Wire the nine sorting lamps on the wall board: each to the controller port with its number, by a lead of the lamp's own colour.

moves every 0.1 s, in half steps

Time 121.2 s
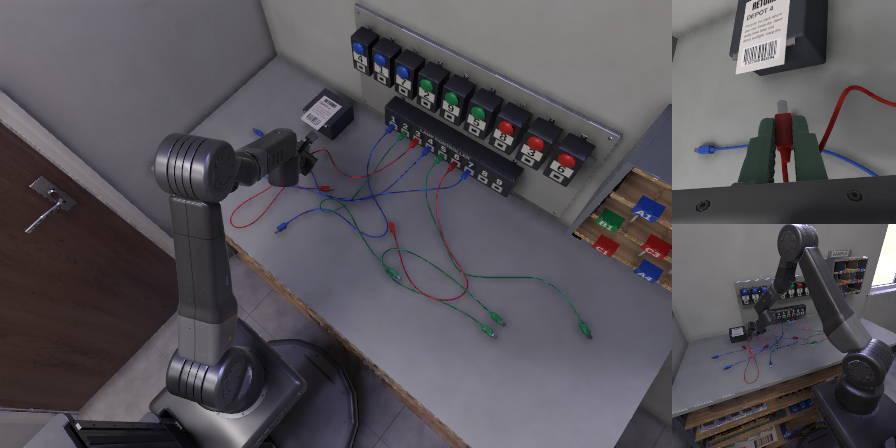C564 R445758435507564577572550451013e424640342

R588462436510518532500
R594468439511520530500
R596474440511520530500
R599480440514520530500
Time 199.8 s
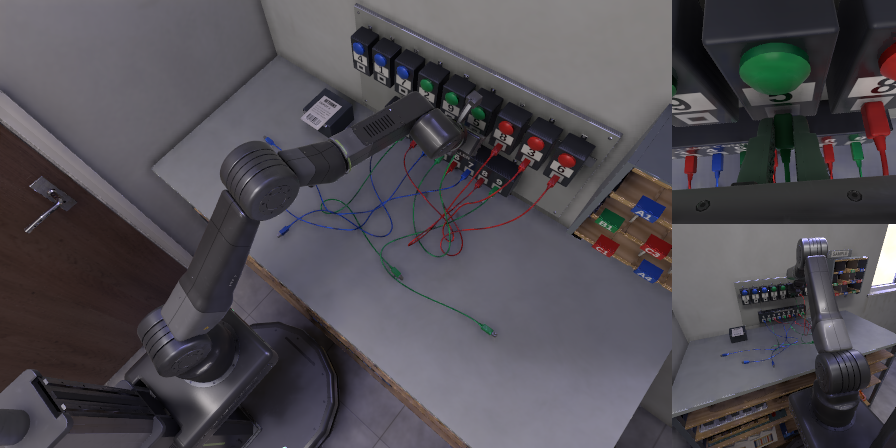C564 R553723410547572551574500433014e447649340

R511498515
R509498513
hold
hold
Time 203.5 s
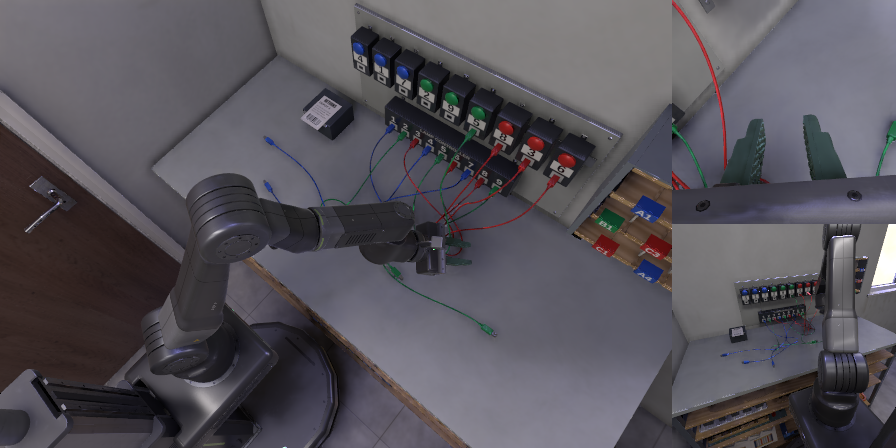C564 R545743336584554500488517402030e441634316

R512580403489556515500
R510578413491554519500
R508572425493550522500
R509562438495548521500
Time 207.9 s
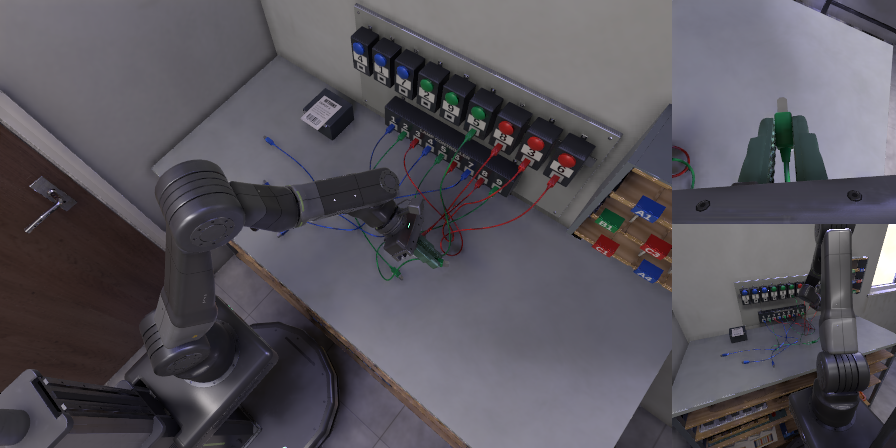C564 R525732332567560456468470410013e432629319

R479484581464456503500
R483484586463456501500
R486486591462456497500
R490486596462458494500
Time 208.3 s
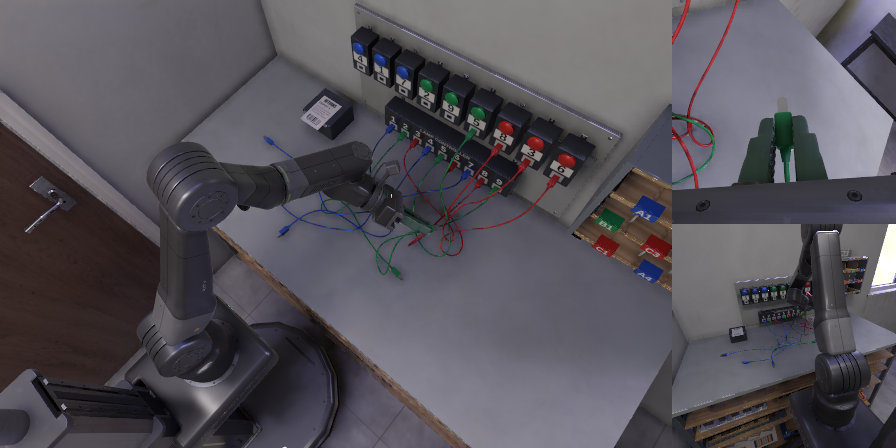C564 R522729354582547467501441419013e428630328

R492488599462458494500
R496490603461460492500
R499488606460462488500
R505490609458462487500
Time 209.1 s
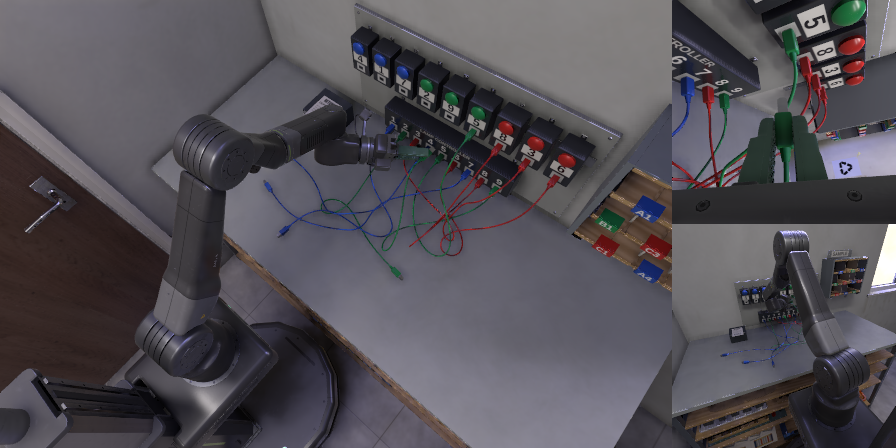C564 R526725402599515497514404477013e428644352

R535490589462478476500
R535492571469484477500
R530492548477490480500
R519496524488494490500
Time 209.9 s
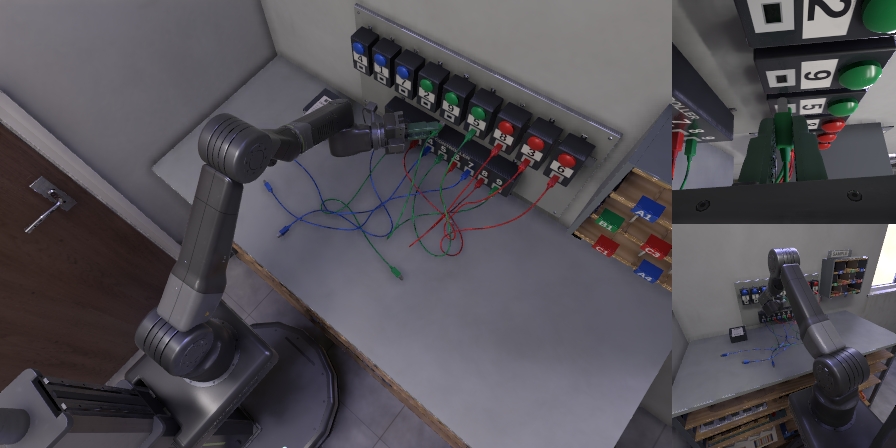C564 R533723416600500505500400500013e432655362

R511500509
R520500517500502500500
R519500515
R512496510
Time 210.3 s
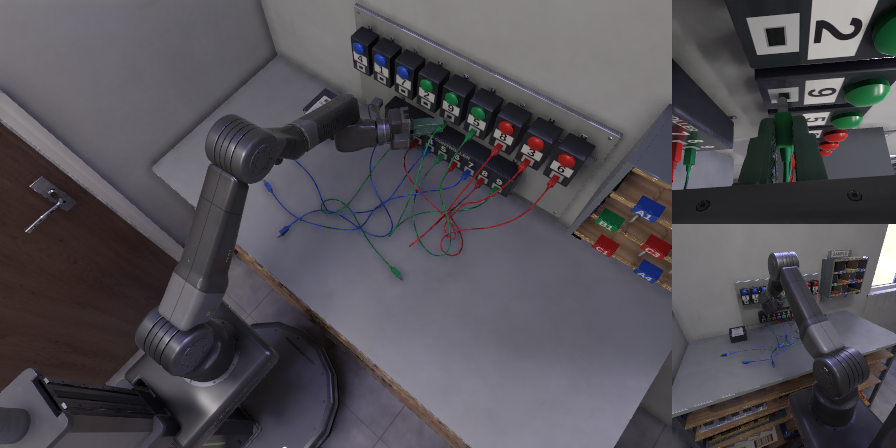C564 R537724419600500504500400500013e434658363

R509496510
R511498512
R513500515
R515500516
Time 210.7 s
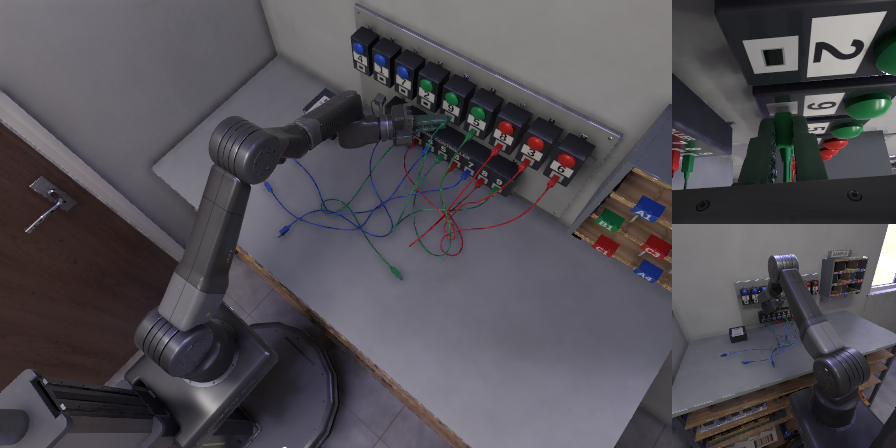C564 R539723421600500503500400500013e435661365

R515500513
R516500515
hold
hold
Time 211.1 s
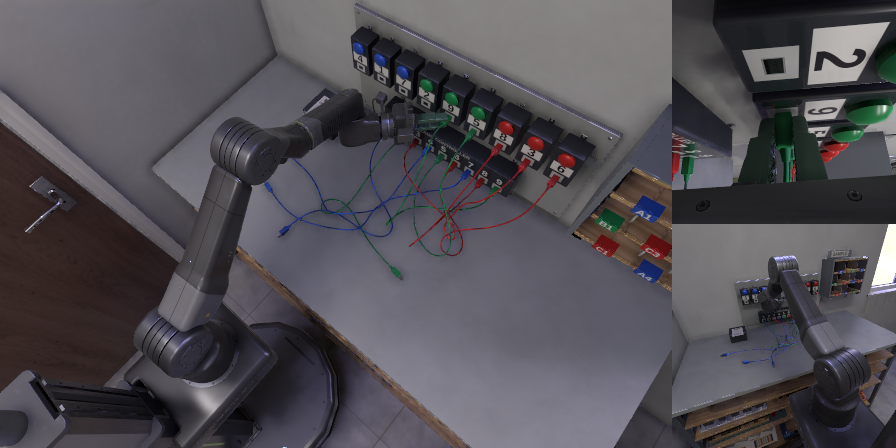C564 R540723422600500503500400500013e436662365

R508500506500496500500
R504500502
R501500499
R499500496
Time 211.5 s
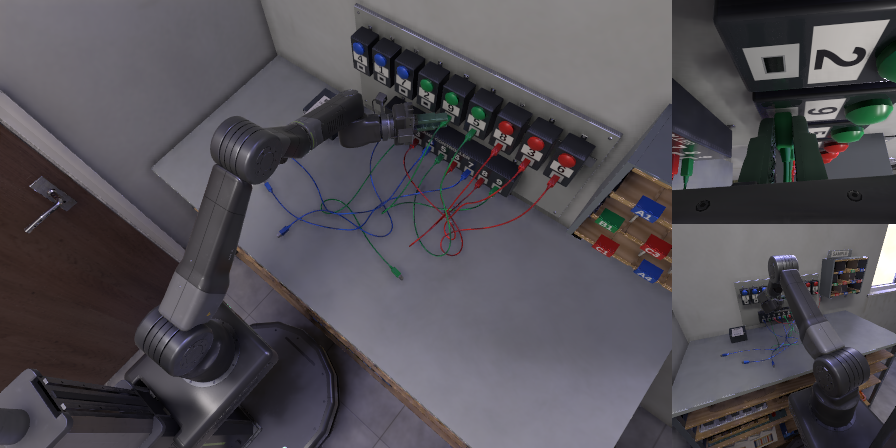C564 R540723422600500504500400500013e435661365

R497500497
hold
R497500497
hold
R497500497500500500517
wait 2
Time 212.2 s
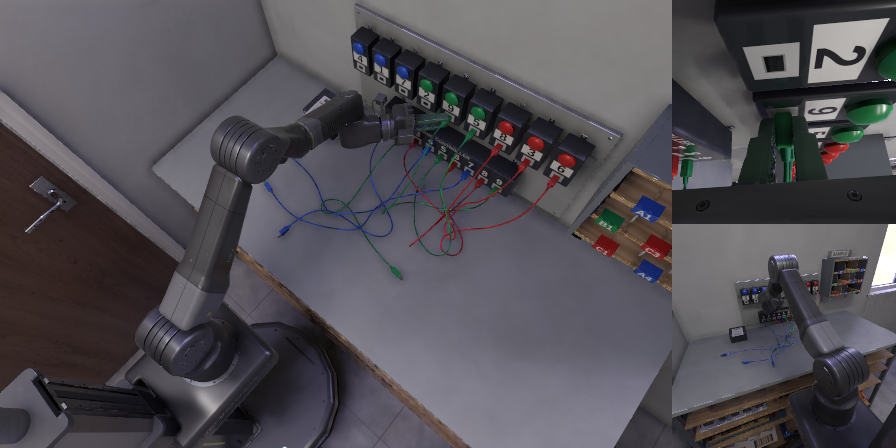C564 R540723422600499505499400500013e435661365

hold
hold
hold
R493498498
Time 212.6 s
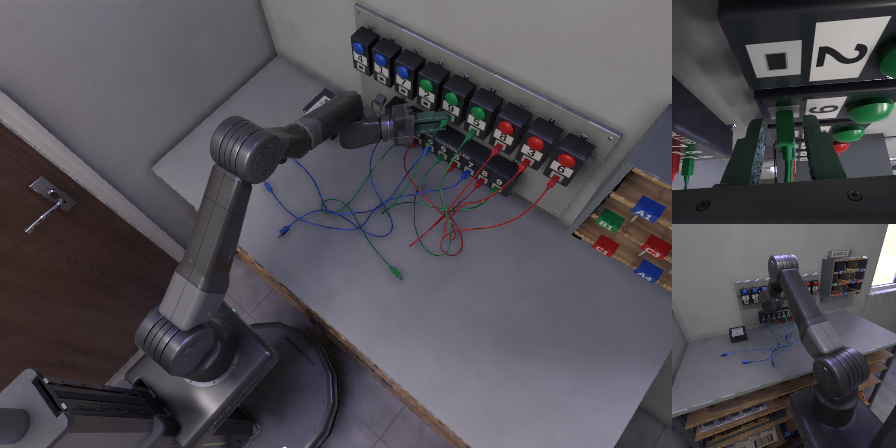C564 R539724422600500505500400500030e435661365

R465498497
R431496495503500500500
R410494490511502503500
R407498481524504508500
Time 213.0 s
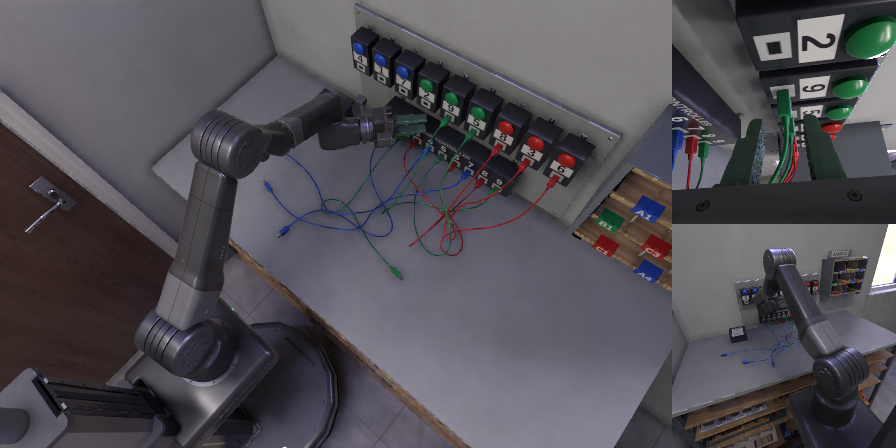C564 R524723420600501504502400494030e428655364

R419504468538510515500
R434512454549514518500
R445520445553520520500
R451528437552524518500
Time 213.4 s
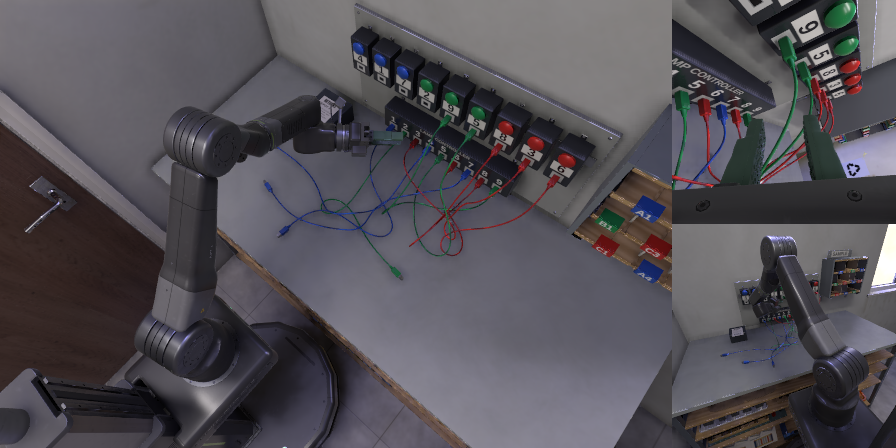C564 R510727411599514495511409459030e421647361

R454538431550528517500
R460544426549530515500
R464548422547534514500
R467550419546538512500
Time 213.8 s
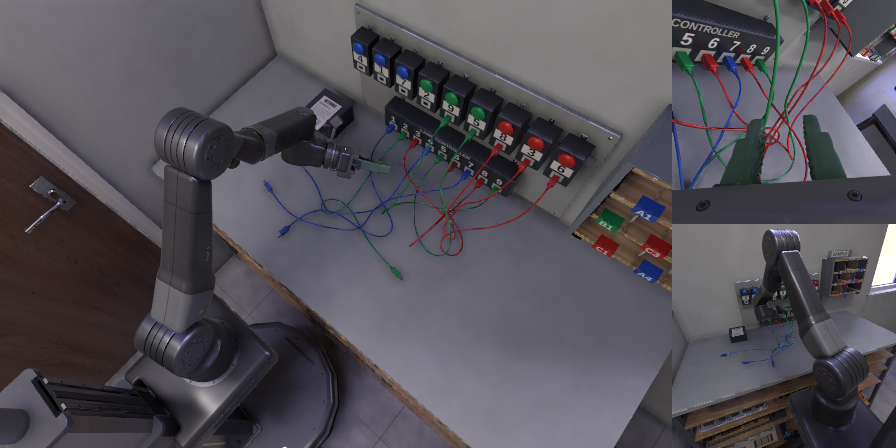C564 R501737395594529481506432427030e419643357

R471554421542540511500
R475556422541542509500
R477556424538546506500
R481552425537548502500
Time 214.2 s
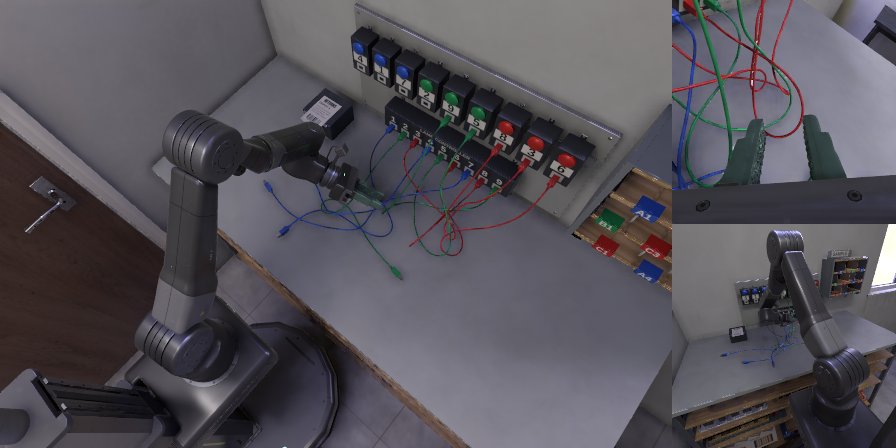C564 R496749378583542462482457412030e423644356

R486552431535548500500
R490550436533548497500
R493548442531550496500
R495544447530550494500
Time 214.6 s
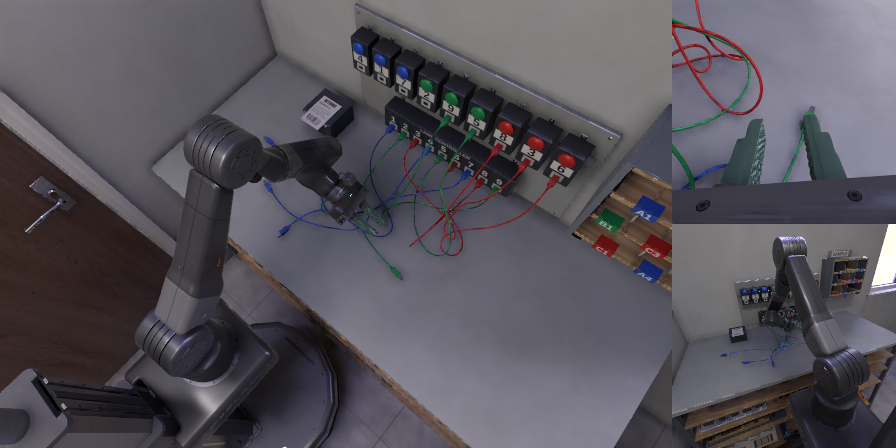C564 R494760365567552446448480417030e430648355

R499540455527548491500
R500536462526544490500
R504528472522536491500
R504520480515528492500
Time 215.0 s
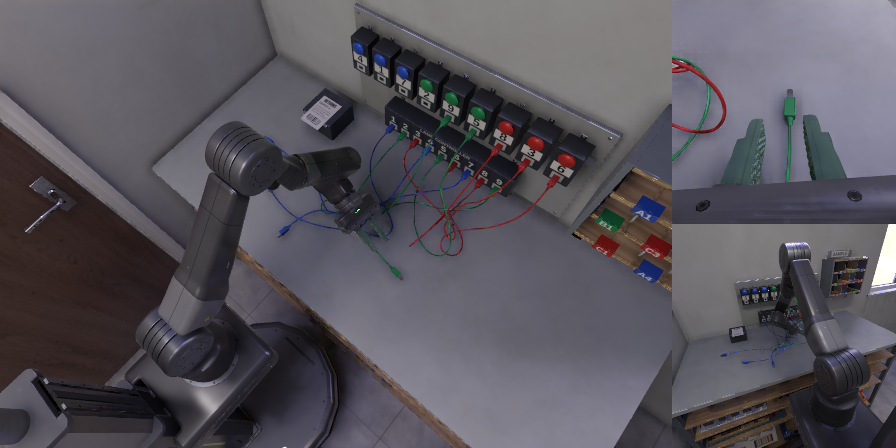C564 R495768357552558438425498434030e438652354

R502510490507516496500
R499502496
hold
hold
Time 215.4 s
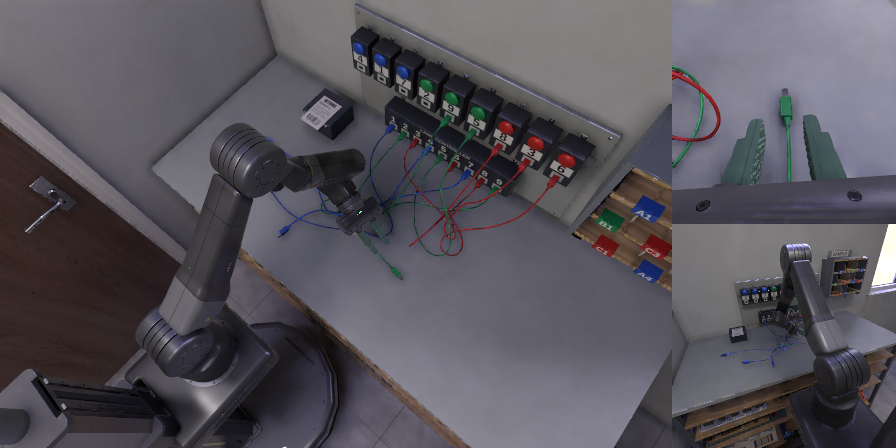C564 R495769357550559436422500438030e440653353

R521524470500500500496
R542548443
R544554441500498500500
R529548457
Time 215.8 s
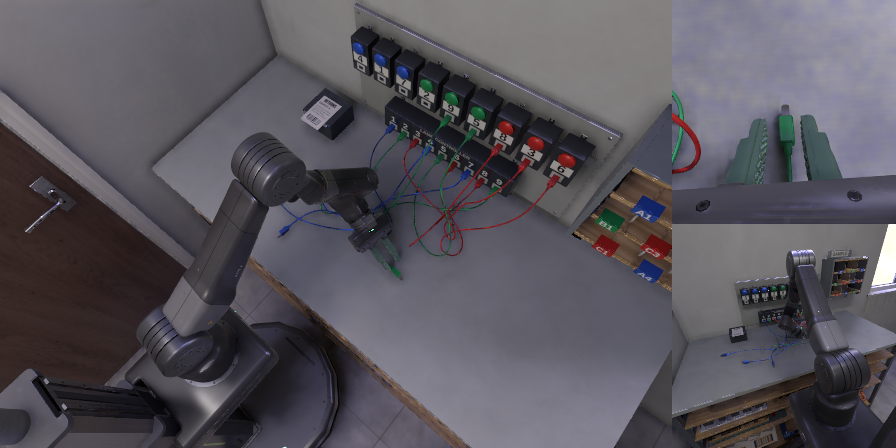C564 R503778347550559437422500438026e447658351

R514538477
R506528489
R502520496
R500512497
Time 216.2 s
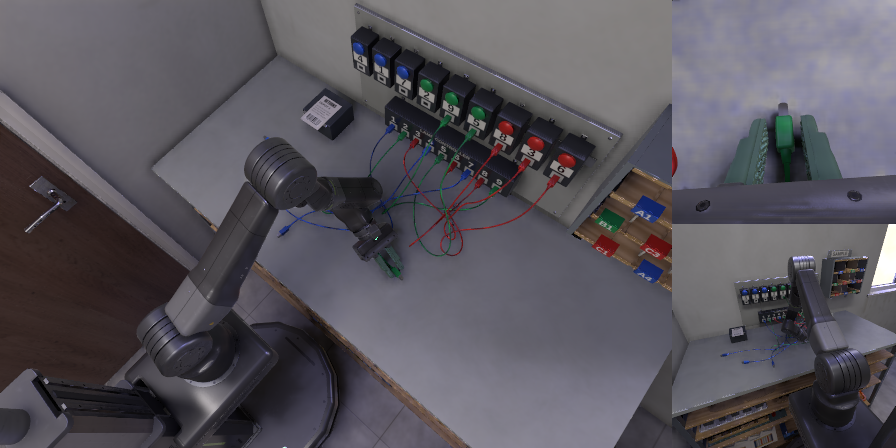C564 R504785344551559437422500437026e451663352

R499504499
R499500499
R499500499500500500474
hold
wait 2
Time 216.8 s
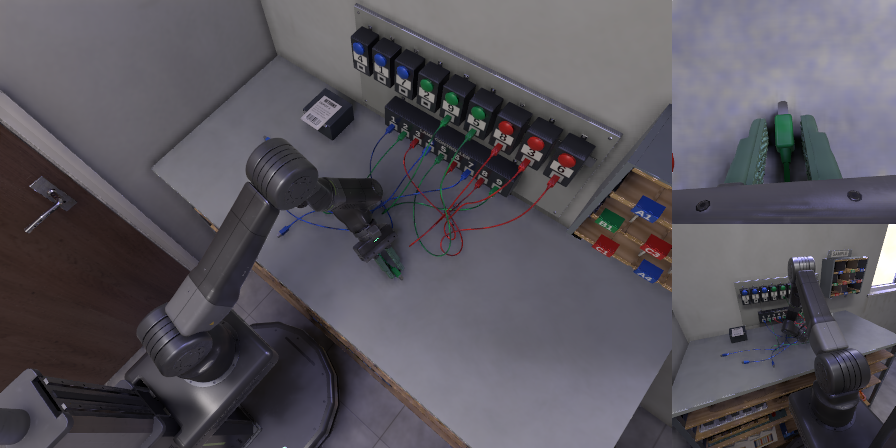C564 R504785344551559437422500437026e452664352

hold
hold
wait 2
R499468499499496501500
R499436501494488503500
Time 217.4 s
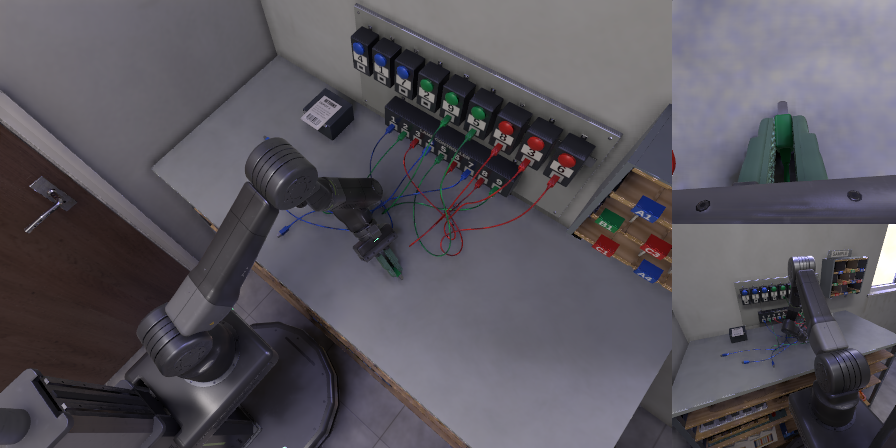C564 R504783344551558437423499436013e451662351

R500424508486474505500
R503426519478460509500
R504430531473452509500
R504434540470450508500
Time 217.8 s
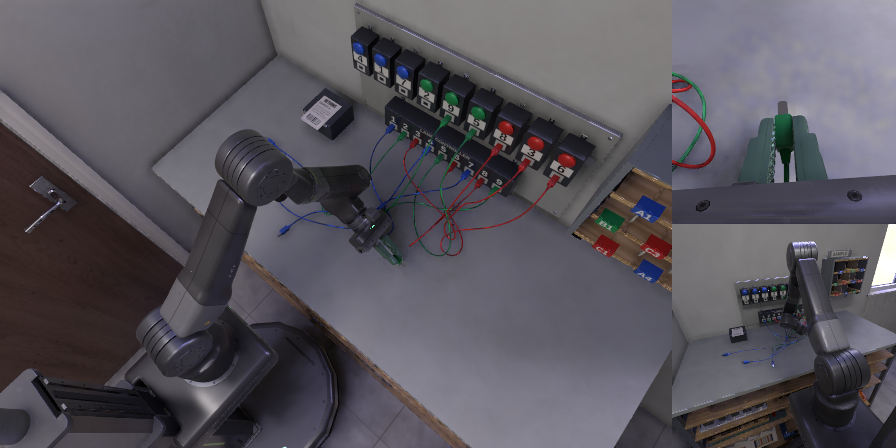C564 R505767348564553445443484419013e442650348

R503438548470452506500
R502438555470452503500
R501440564469452501500
R502442571467454500500
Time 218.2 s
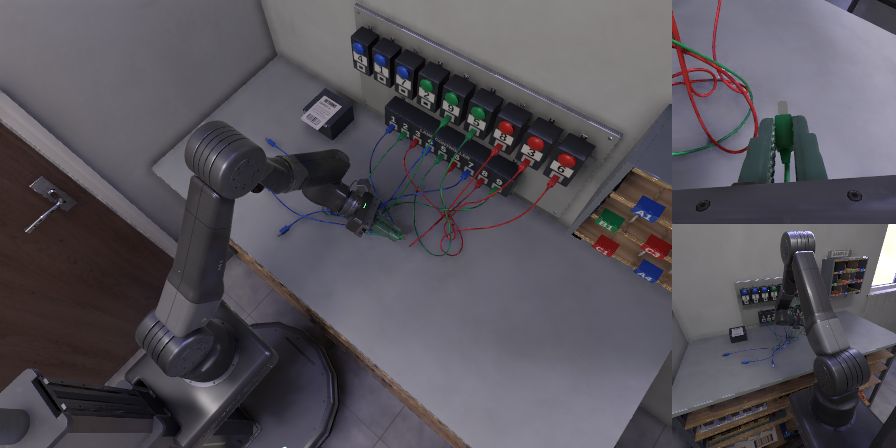C564 R506753361580544460476462411013e432644349

R505446577466454498500
R505448580465454497500
R504448585465456494500
R506450589464458490500
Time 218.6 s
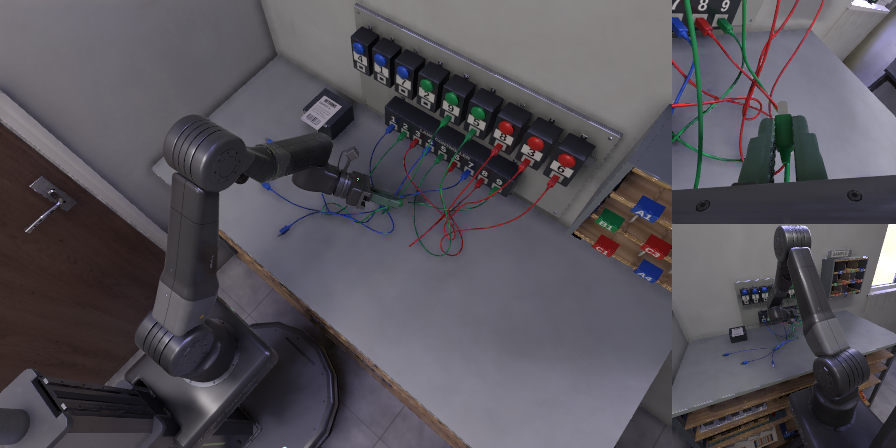C564 R507742379592534479505439421013e425641350

R507452591462460488500
R510454594461462487500
R512456594458464484500
R517460593457466482500
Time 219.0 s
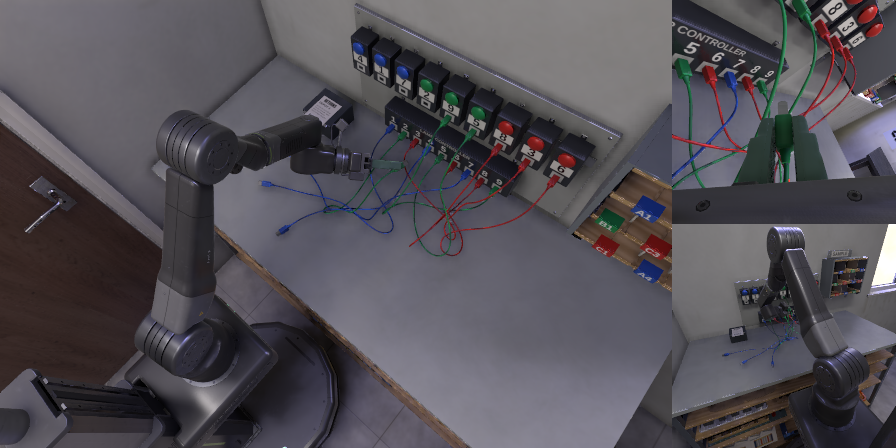C564 R509732400598521498517417447013e421643355

R520464590457468480500
R524468586456472478500
R530474581457476477500
R532480571460480477500
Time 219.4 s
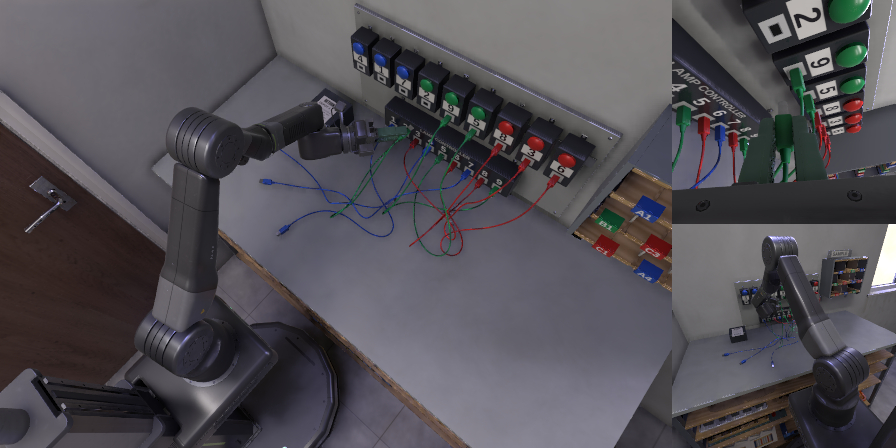C564 R515725419599507514510402480013e422648361

R530488554467486481500
R525492537475492485500
R513496518486496491500
R503498503
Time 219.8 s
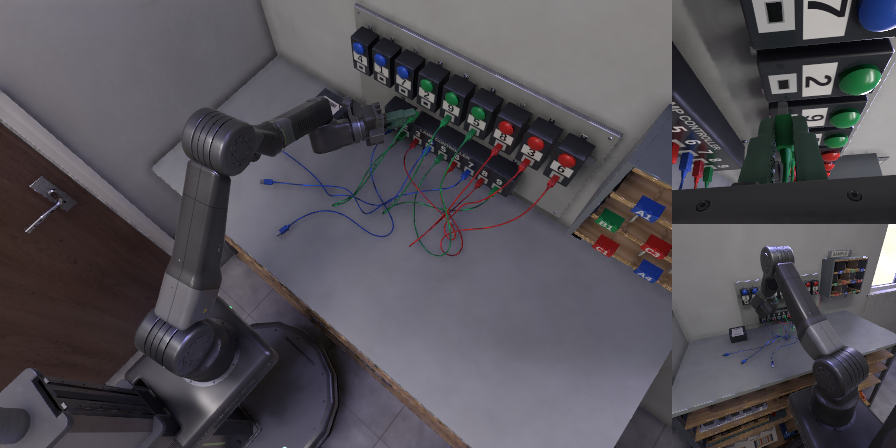C564 R520724428598500520500400500013e425654365

hold
hold
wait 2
R500498497
R502498496
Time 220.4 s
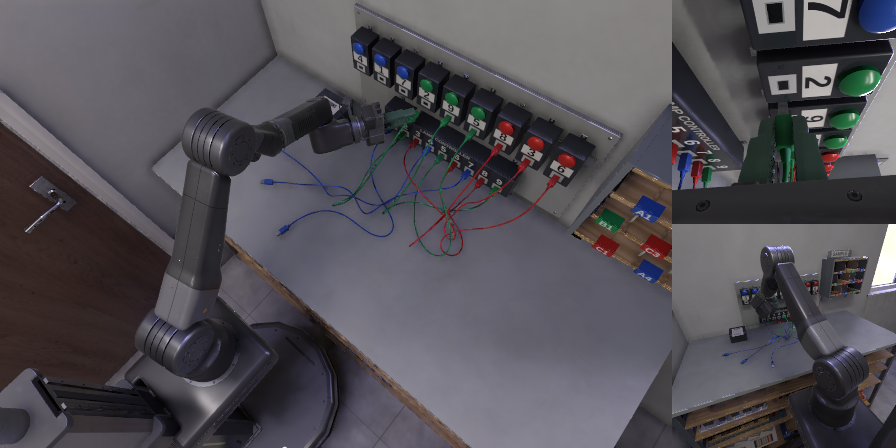C564 R520724428598500520500400500013e425654365

hold
hold
hold
R508496509
R518496516
